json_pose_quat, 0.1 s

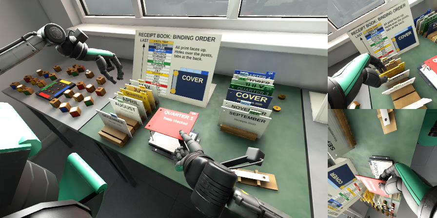R 372 207 863, 57 82 -7, 1 -9 -100, 0, tips 15 40 124, 23 53 125, 6 53 125, -10 43 56, -22 42 51. L 409 523 947, 2 -26 -97, -99 -13 2, 14, tips 15 -32 125, 23 -62 126, 7 -61 125, -10 -40 66, -21 -39 60. Base. Head 38 36. Camera 151 54 1241, 52 50 -69, 60 -79 -12
{"right": {"position": [0.372, 0.207, 0.863], "rotation": [0.643, -0.704, 0.197, -0.227], "gripper": 0.000, "thumb": [0.015, 0.040, 0.124], "index": [0.023, 0.053, 0.125], "middle": [0.006, 0.053, 0.125], "ring": [-0.010, 0.043, 0.056], "little": [-0.022, 0.042, 0.051]}, "left": {"position": [0.409, 0.523, 0.947], "rotation": [0.093, 0.745, -0.654, 0.093], "gripper": 0.014, "thumb": [0.015, -0.032, 0.125], "index": [0.023, -0.062, 0.126], "middle": [0.007, -0.061, 0.125], "ring": [-0.010, -0.040, 0.066], "little": [-0.021, -0.039, 0.060]}, "base": [0.000, 0.000, 0.000], "head": [0.663, 0.623]}

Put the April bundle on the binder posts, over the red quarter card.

{"right": {"position": [0.372, 0.207, 0.862], "rotation": [0.643, -0.704, 0.196, -0.227], "thumb": [0.018, 0.061, 0.115], "index": [0.021, 0.042, 0.121], "middle": [0.005, 0.043, 0.119], "ring": [-0.010, 0.043, 0.055], "little": [-0.021, 0.041, 0.051]}, "left": {"position": [0.404, 0.535, 0.913], "rotation": [0.083, 0.747, -0.653, 0.094], "gripper": 0.015, "thumb": [0.015, -0.032, 0.124], "middle": [0.007, -0.062, 0.125]}}
